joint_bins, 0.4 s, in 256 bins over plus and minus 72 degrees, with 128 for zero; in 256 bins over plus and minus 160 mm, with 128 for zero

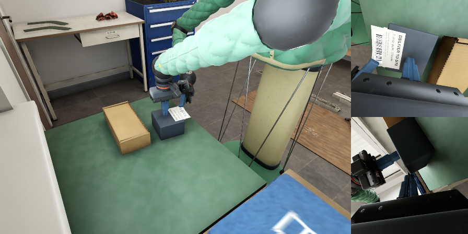R joints 3 58 -54 129 122 17 -163, 501 -118 831, 69 70 -16, -28 6 -96, 0. L joints 93 12 -122 108 82 -60 -3, 594 -110 837, 0 1 -100, 98 -19 0, 0. Torso joints 747. Base. Camera 974 514 1374, -45 -65 -61, -83 56 1

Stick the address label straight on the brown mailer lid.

155 136 104 133 172 134 121 0 128 128 128 128 128 128 128 0 128 128 128 128
